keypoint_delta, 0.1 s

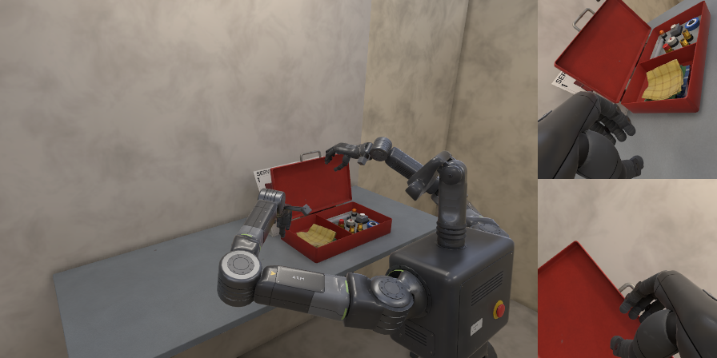R 257 459 1440, -39 80 46, -71 -58 40, 30, tips 15 24 125, 21 69 125, 4 69 125, -12 70 121, -27 72 109. L 47 589 1116, 0 97 23, -28 22 -93, 26, tips 15 -26 124, 21 -67 126, 4 -67 126, -12 -68 122, -28 -70 109. Base. Camera 782, 0 34 94, 100 1 0

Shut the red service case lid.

R488490521487488514504486517t500500500i500500500m500500500r500500500l500500500 L486502479499500513495491521t500500500i500499499m500500500r500501500l499500501
